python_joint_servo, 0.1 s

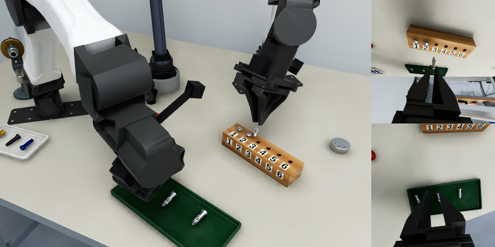R joints 24 36 74 73 69 74, 386 -46 74, -20 31 -93, 78 62 4, 24. L joints 27 -2 111 48 75 -32, 337 134 104, 22 -40 -89, 88 47 0, 11. Camera 787 -128 477, -77 19 -61, 24 97 1
right.servo_j([0.414, 0.628, 1.293, 1.281, 1.202, 1.291])
right.gripper.move(0.024)
left.servo_j([0.471, -0.036, 1.945, 0.834, 1.305, -0.562])
left.gripper.move(0.011)

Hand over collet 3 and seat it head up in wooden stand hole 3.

right.servo_j([0.422, 0.528, 1.415, 1.235, 1.365, 1.245])
left.servo_j([0.481, 0.008, 1.918, 0.903, 1.357, -0.570])
left.gripper.move(0.001)
